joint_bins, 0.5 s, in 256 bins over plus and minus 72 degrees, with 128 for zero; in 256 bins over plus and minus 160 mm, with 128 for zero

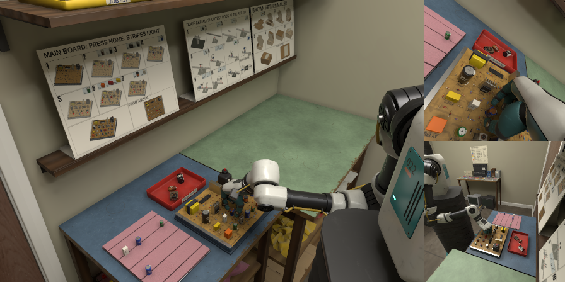R joints -15 19 115 -9 -73 50, 353 -368 20, 0 0 -100, 77 -64 0, 15, tips 15 26 125, 15 68 126, 6 44 74, -10 40 66, -21 39 60. Torso joints 402. Base. Camera 303 387 735, 13 -85 -52, -99 -16 1

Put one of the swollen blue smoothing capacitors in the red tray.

128 128 128 128 129 128 12 128 134 128 129 120 128 128 128 128 128 128 128 128 128 128 128 128 128 128
